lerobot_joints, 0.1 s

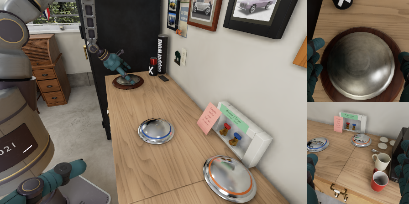R joints 24 36 8 117 77 46 -66, 703 -54 309, 40 84 -37, 91 -41 4, 202, tips 0 -119 232, 37 116 235, 0 116 235, -37 116 235. L joints 85 32 -16 124 131 46 -83, 82 869 69, 36 56 -75, 77 -63 -10, 202, tips 0 119 231, 37 -93 237, 0 -112 234, -37 -111 234. Torso joints 263. Camera 831 -95 602, -39 73 -56, 88 47 1
{"right_j1.pos": 23.7, "right_j2.pos": 36.0, "right_j3.pos": 7.8, "right_j4.pos": 116.6, "right_j5.pos": 77.3, "right_j6.pos": 46.1, "right_j7.pos": -66.0, "right_grip.pos": 100, "right_thumb_x.pos": 0.0, "right_thumb_y.pos": -119.0, "right_thumb_z.pos": 232.1, "right_index_x.pos": 36.8, "right_index_y.pos": 116.3, "right_index_z.pos": 234.7, "right_middle_x.pos": 0.0, "right_middle_y.pos": 116.3, "right_middle_z.pos": 234.7, "right_ring_x.pos": -36.8, "right_ring_y.pos": 116.3, "right_ring_z.pos": 234.7, "left_j1.pos": 85.3, "left_j2.pos": 32.5, "left_j3.pos": -15.6, "left_j4.pos": 123.8, "left_j5.pos": 131.1, "left_j6.pos": 45.9, "left_j7.pos": -83.2, "left_grip.pos": 100, "left_thumb_x.pos": 0.0, "left_thumb_y.pos": 119.2, "left_thumb_z.pos": 231.0, "left_index_x.pos": 36.8, "left_index_y.pos": -93.3, "left_index_z.pos": 237.0, "left_middle_x.pos": 0.0, "left_middle_y.pos": -112.3, "left_middle_z.pos": 234.5, "left_ring_x.pos": -36.8, "left_ring_y.pos": -111.4, "left_ring_z.pos": 233.7, "t1.pos": 262.6}

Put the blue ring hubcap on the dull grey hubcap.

{"right_j1.pos": 23.7, "right_j2.pos": 36.1, "right_j3.pos": 7.8, "right_j4.pos": 116.5, "right_j5.pos": 77.3, "right_j6.pos": 46.1, "right_j7.pos": -66.0, "right_grip.pos": 100, "right_thumb_x.pos": 0.0, "right_thumb_y.pos": -119.0, "right_thumb_z.pos": 232.1, "right_index_x.pos": 36.8, "right_index_y.pos": 116.3, "right_index_z.pos": 234.7, "right_middle_x.pos": 0.0, "right_middle_y.pos": 116.3, "right_middle_z.pos": 234.7, "right_ring_x.pos": -36.8, "right_ring_y.pos": 116.3, "right_ring_z.pos": 234.7, "left_j1.pos": 83.8, "left_j2.pos": 27.5, "left_j3.pos": -16.1, "left_j4.pos": 126.8, "left_j5.pos": 129.2, "left_j6.pos": 44.0, "left_j7.pos": -82.1, "left_grip.pos": 100, "left_thumb_x.pos": 0.0, "left_thumb_y.pos": 131.3, "left_thumb_z.pos": 225.4, "left_index_x.pos": 36.9, "left_index_y.pos": -121.3, "left_index_z.pos": 231.4, "left_middle_x.pos": 0.0, "left_middle_y.pos": -129.7, "left_middle_z.pos": 227.2, "left_ring_x.pos": -36.9, "left_ring_y.pos": -124.9, "left_ring_z.pos": 229.7, "t1.pos": 262.8}
